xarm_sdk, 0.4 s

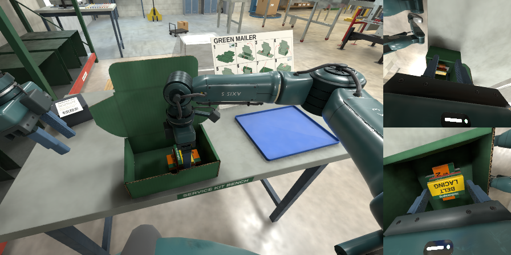R 437 -74 859, -1 -1 -100, -100 -2 1, 89. L 432 190 978, 1 -34 -94, 100 1 0, 40. Base. Camera 111 -20 1249, 73 -18 -66, -24 -97 0
right.set_servo_cartesian([437.1, -74.4, 859.3, 179.6, -0.4, -88.8])
right.set_gripper_position(690)
left.set_servo_cartesian([431.9, 189.8, 978.2, 179.8, 19.9, 90.7])
left.set_gripper_position(312)
base.move(0.0, 0.0, 0.0)

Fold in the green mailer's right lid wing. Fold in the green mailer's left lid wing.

right.set_servo_cartesian([437.9, -74.3, 900.5, 179.7, -0.4, -88.9])
left.set_servo_cartesian([444.0, 160.0, 1028.4, 180.0, 15.3, 91.6])
base.move(0.0, -0.1, 0.0)
